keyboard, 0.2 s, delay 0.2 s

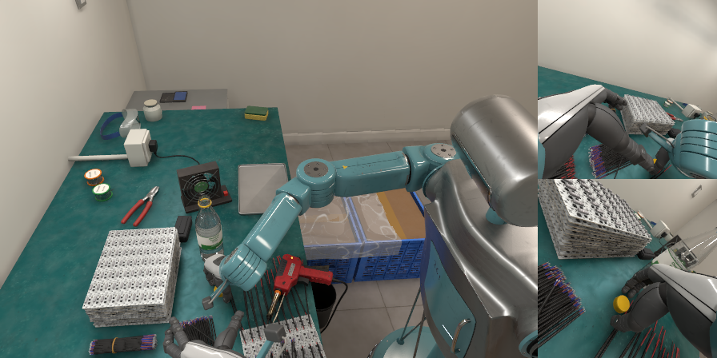R -114 761 496, 0 100 0, -55 0 84, 46, tips 15 16 124, 24 77 126, 6 78 125. L -108 602 326, -14 43 89, 99 1 16, 96, tips 15 12 123, 21 -106 124, 4 -106 125. Camera 780, 0 64 77, 100 -1 0

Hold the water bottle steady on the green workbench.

R> f1 x12 thumb 0 8 0 index 0 -9 0 middle 0 -8 0 L> x1 thumb 0 -4 1 index 0 5 1 middle 0 5 0
